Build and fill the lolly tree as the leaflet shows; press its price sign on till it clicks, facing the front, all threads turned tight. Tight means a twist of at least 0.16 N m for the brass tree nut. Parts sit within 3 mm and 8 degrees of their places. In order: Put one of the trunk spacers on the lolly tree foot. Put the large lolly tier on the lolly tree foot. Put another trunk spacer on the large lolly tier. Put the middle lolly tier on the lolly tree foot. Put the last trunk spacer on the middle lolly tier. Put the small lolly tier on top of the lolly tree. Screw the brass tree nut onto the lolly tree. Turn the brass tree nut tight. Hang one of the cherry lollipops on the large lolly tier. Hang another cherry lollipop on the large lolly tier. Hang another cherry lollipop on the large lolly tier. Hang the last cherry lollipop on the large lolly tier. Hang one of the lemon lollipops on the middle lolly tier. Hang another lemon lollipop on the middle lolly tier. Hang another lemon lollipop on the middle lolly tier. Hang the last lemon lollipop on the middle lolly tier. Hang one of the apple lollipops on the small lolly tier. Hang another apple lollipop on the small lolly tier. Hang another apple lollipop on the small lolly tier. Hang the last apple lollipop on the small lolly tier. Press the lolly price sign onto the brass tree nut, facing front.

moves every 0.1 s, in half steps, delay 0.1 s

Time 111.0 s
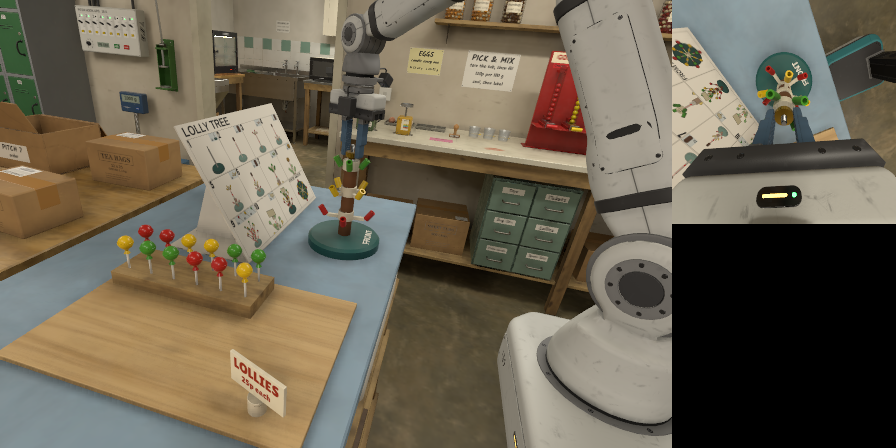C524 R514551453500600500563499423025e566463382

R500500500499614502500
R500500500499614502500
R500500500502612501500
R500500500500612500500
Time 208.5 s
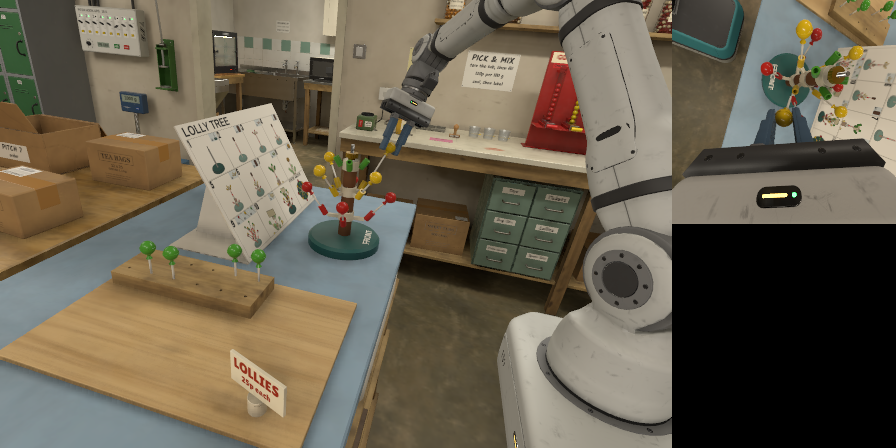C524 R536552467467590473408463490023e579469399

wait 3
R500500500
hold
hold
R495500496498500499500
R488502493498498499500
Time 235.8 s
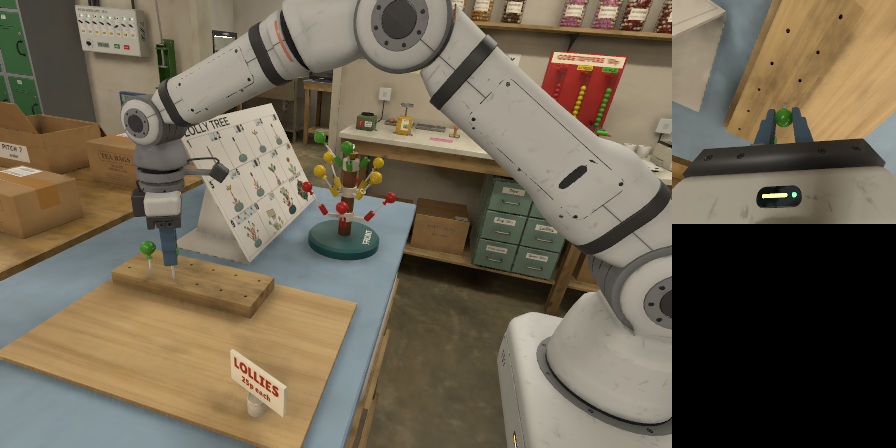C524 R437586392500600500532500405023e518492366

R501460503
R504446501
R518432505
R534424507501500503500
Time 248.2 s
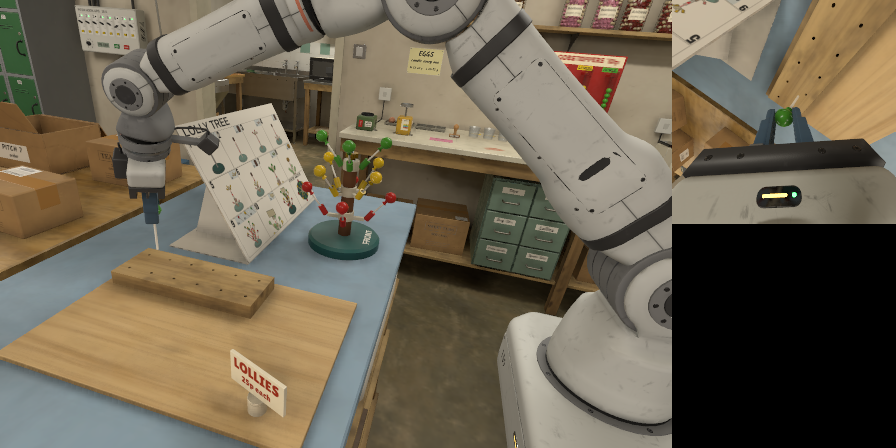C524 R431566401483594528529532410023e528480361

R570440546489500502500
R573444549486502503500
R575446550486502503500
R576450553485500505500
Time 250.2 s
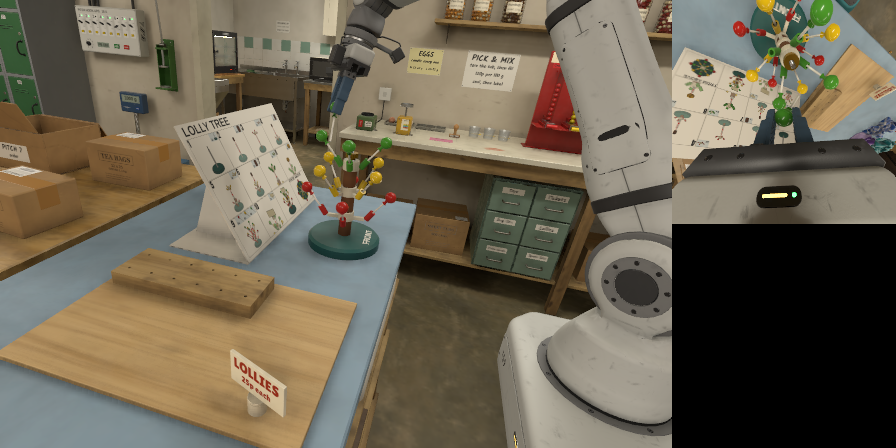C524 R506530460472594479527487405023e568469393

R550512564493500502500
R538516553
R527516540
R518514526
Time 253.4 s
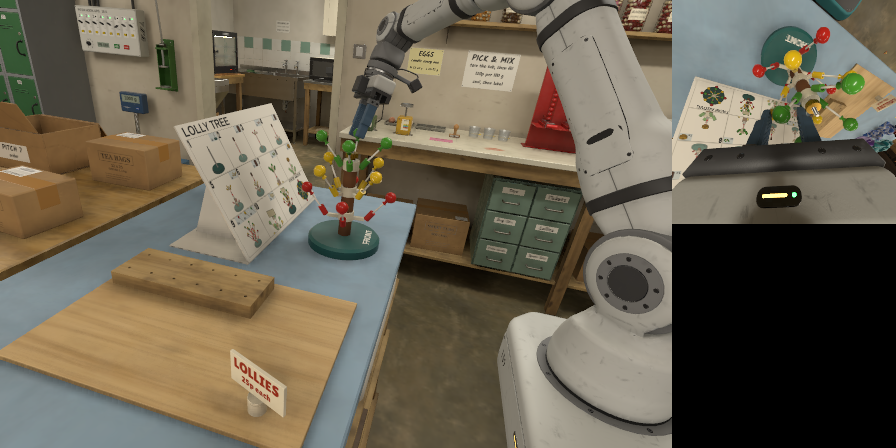C524 R516544468471593477526484405037e570471399

hold
R504490501
R507478503
R512458496
R513442482
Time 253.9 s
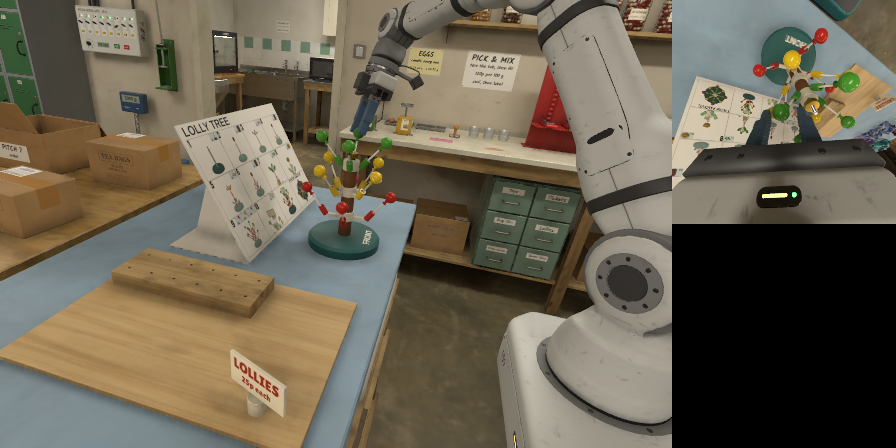C524 R518540468471593477526484405037e571471398

R509436454
R502446428
R492464409500504496500
R487482401500510494500
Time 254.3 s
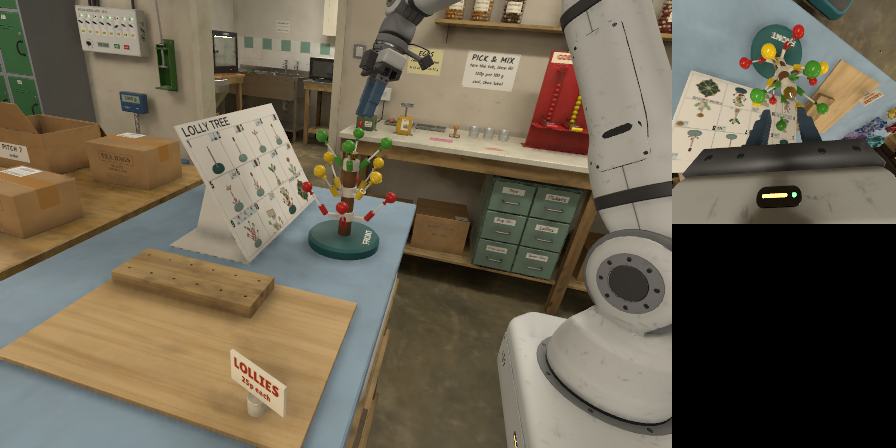C524 R518529456471593477525484404037e575463386

R483498397499516491500
R482510397500520489497
R479518398499522487500
R474526400501522487500
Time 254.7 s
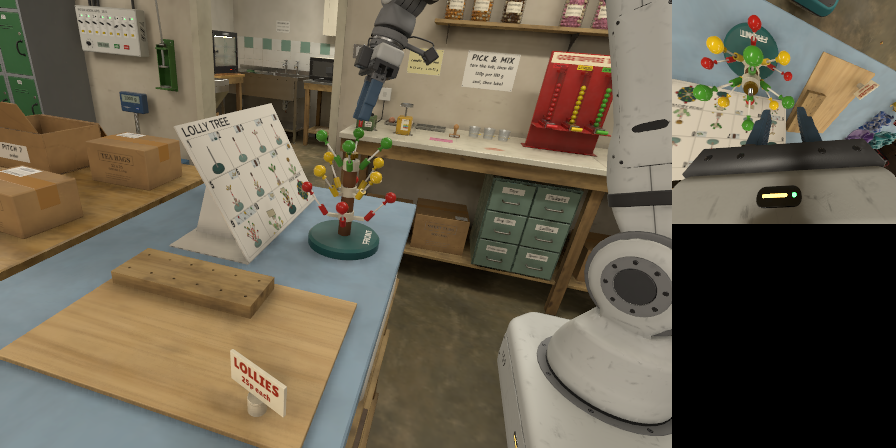C524 R514531435475595481511483402034e578456370

R473530402501522487500
R473534402500522489497
R474538405500522489500
R474542406500522489500
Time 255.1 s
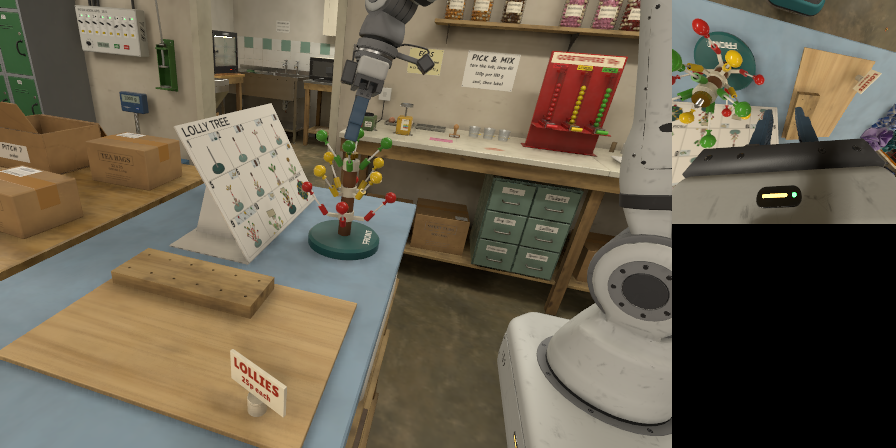C524 R509538416480597485495484402031e580453360

R471544408502522490500
R471546408502522490495
R470546409502522490500
R470548409502522490500
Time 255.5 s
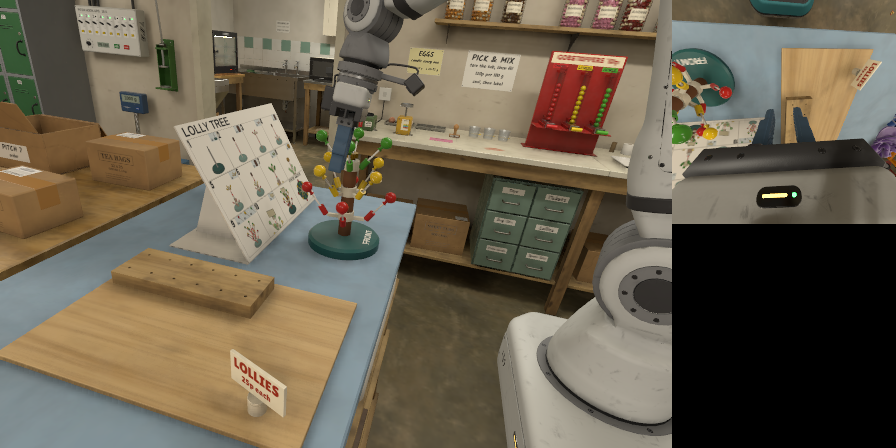C524 R503547397486598489478486403026e580452354

R470550411504522491500
R470550409504522491500
R472550410504524491500
R471550412503524493497
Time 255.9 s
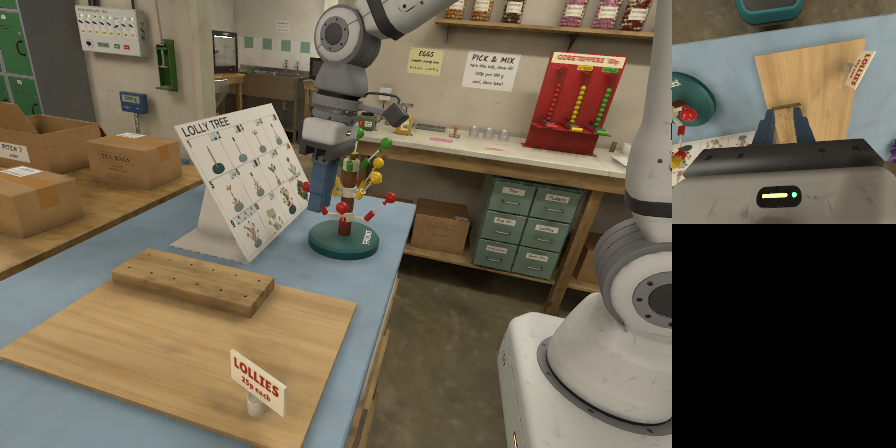C524 R498557380492599494463491408026e576452351

R470550411503524493500
R470552409503522493500
R472550410503522493500
R472550410503522493500
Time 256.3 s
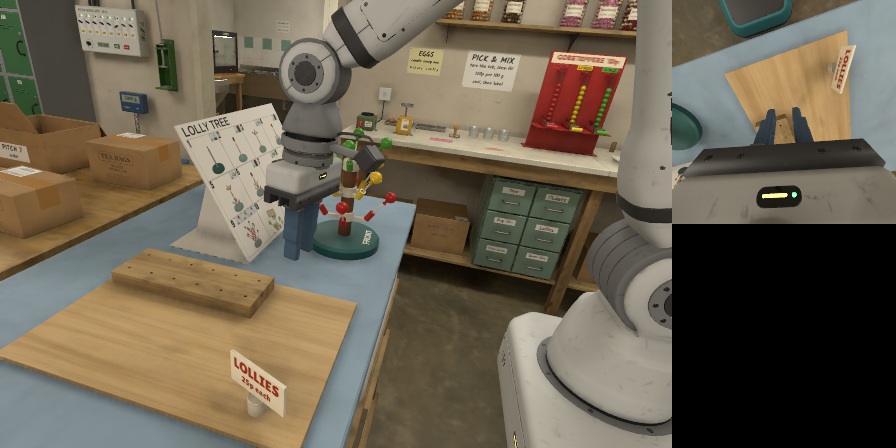C524 R492568362497600498448497415023e567455348

R472546410502518494500
R473544413501512496500
R477538421501506498500
R480532428
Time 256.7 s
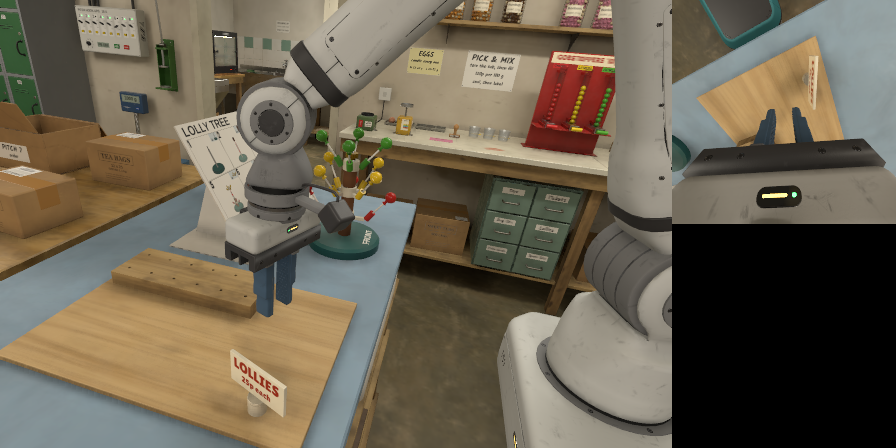C524 R486576345500600500440500420023e557458343

R484526440
R488520453
R492514469
R494508481
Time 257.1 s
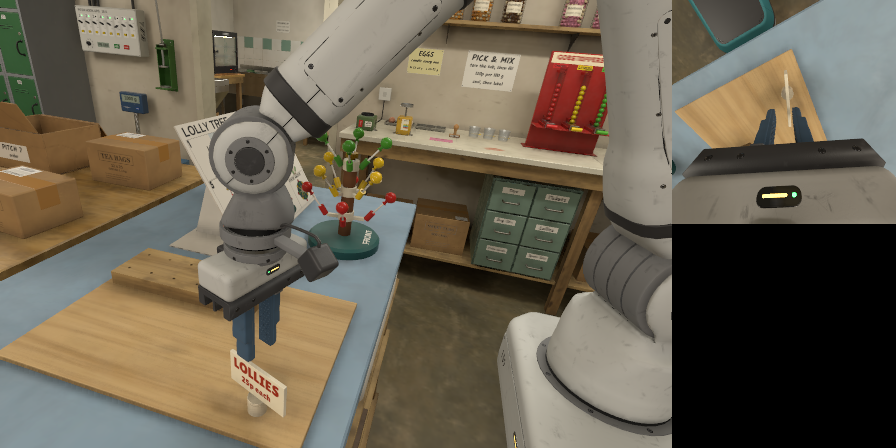C524 R484581335500600500440500420023e552460339

hold
hold
R500500500
hold
hold
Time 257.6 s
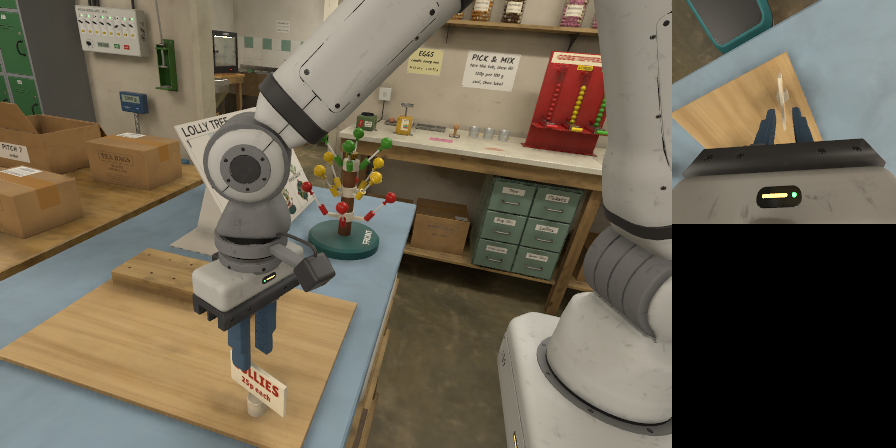C524 R483581334500600500440500420023e552461339

R503508499
R506516500
R506530500
R504540500
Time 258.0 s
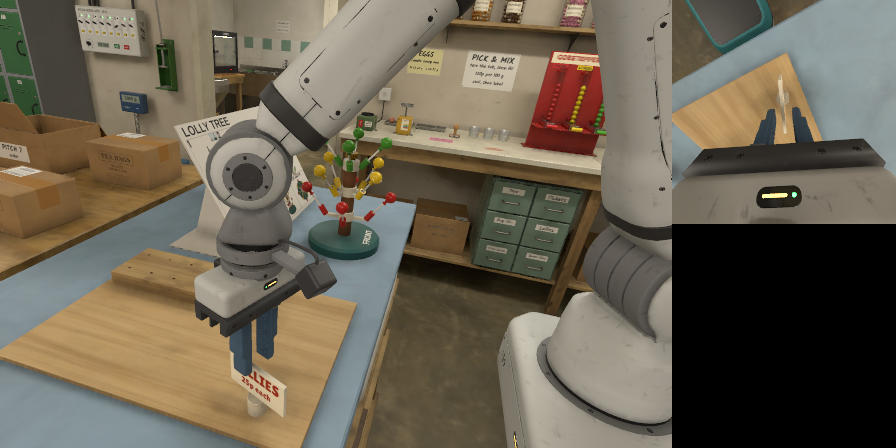C524 R484584334500600500440500420023e550461338

R503548499
R501548498
R500538500
R502526501
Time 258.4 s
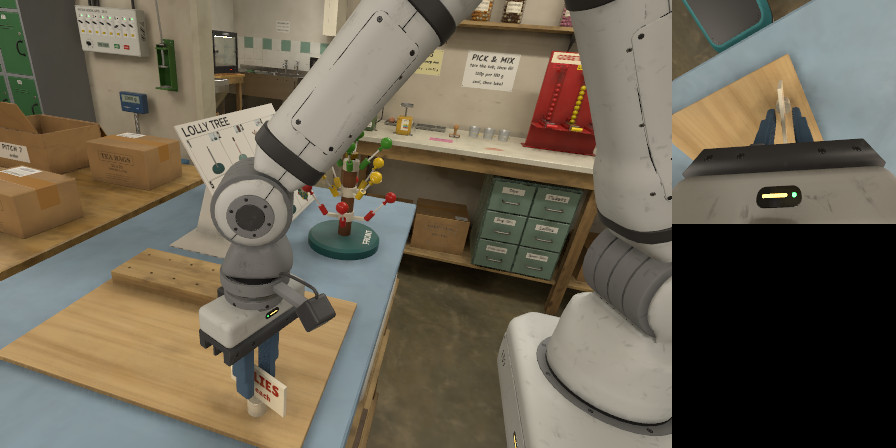C524 R484594334500600500440500420023e544465338

R502512501
R502504501
hold
R500500500500500500477
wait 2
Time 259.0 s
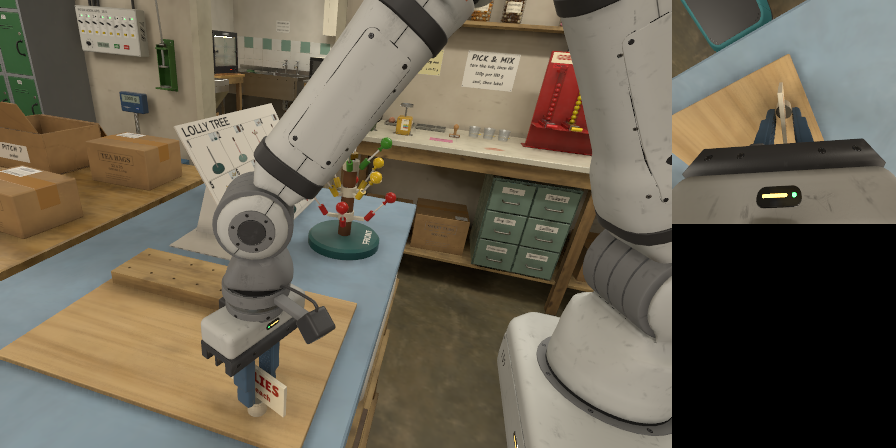C524 R484595334500600500440500420023e543465338

hold
hold
hold
hold
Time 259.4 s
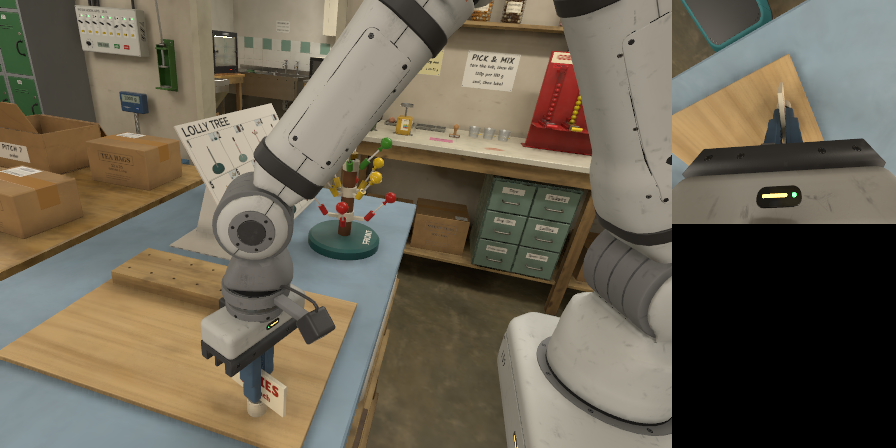C524 R484595334500600500440500420004e543465338

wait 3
R500490500
R500478500
R500458504
R505440510
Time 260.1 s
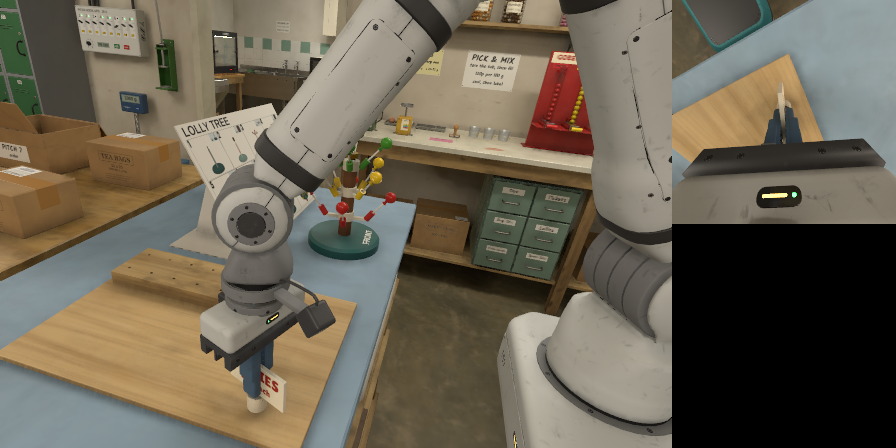C524 R484593334500600500440500420004e544464338

R510426525
R517420539500502500500
R525422557500508500500
R530428567500516500500
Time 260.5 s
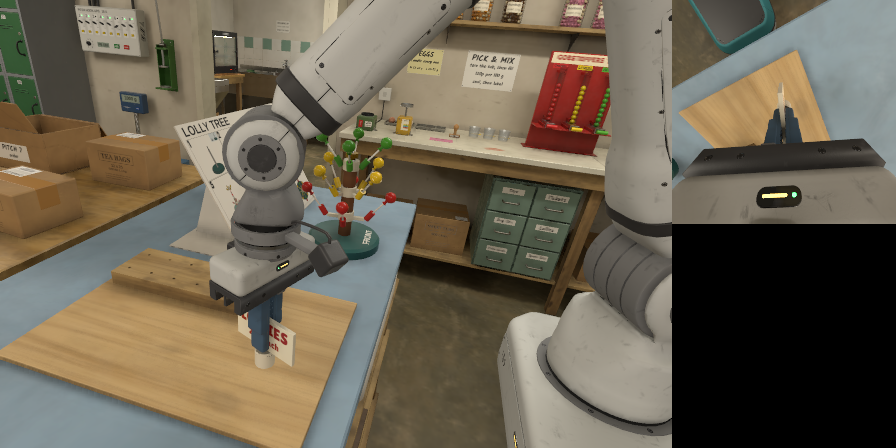C524 R487576341500600499438499421004e558457342

R535434576501524498500
R537438578501528498500
R538442581501530498500
R540446581503530499500
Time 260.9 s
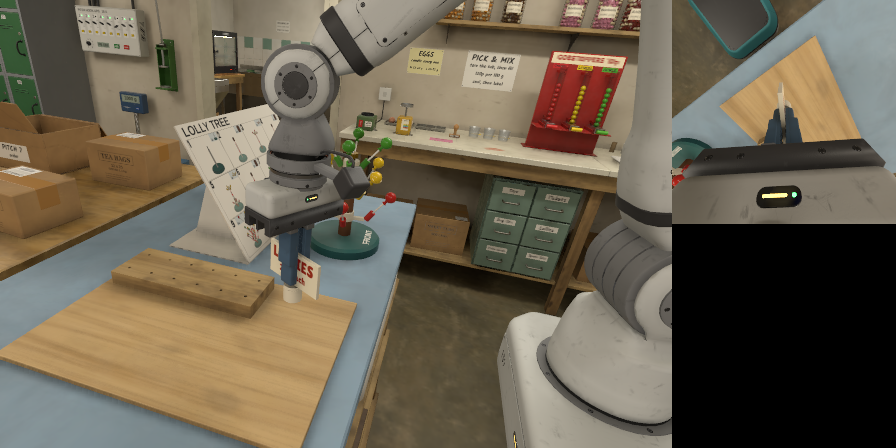C524 R495564356500600499425499433004e571453346

R541448584503530499500
R540450586502530501500
R539452588500530500500
R539456590500530500500
